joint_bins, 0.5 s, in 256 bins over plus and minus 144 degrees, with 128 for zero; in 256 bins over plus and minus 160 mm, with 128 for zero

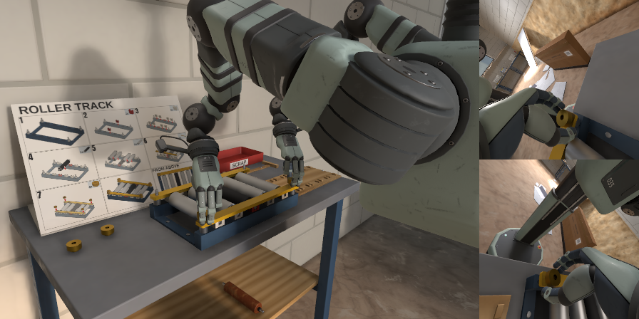R joints 127 11 7 97 -18 -61 -131, 416 -159 75, 0 0 -100, -80 59 0, 36, tips 13 14 104, 20 63 105, 5 63 105, -8 34 56. L joints 117 -5 35 83 70 -63 126, 420 140 73, 0 0 -100, 89 -46 0, 37, tips 13 -15 104, 20 -63 105, 6 -64 106, -8 -34 55. Torso joints 713. Base. Camera -49 521 375, 67 -69 -29, -71 -70 2

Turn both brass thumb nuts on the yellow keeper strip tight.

128 108 118 124 120 121 102 116 128 128 128 128 128 128 128 128 128 128 128 128 121 147 145 128 129 133 161 115 128 128 128 128 128 128 128 128 128 128 128 128 128 128 128 128
